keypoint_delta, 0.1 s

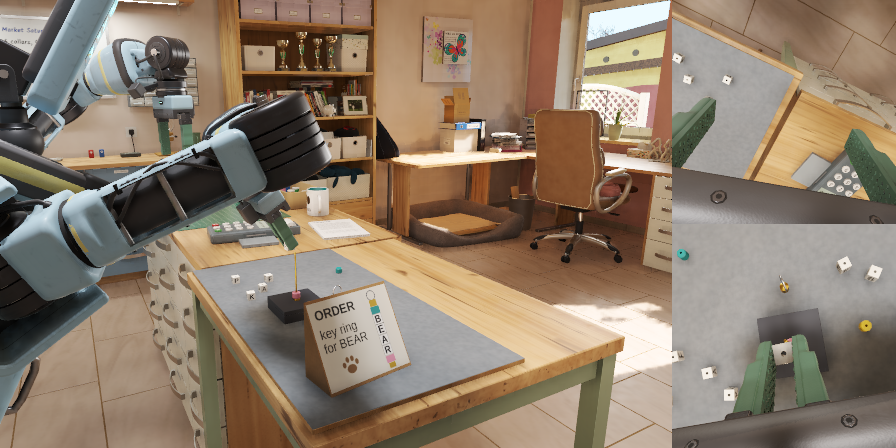R -94 269 931, 44 87 24, 50 -1 -86, 15. L -360 118 1146, 0 100 0, -64 0 77, 110. Base. Camera 425, 0 25 97, 100 1 0

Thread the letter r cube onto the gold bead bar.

R508504504502499495496499505 L500500500 B500500500
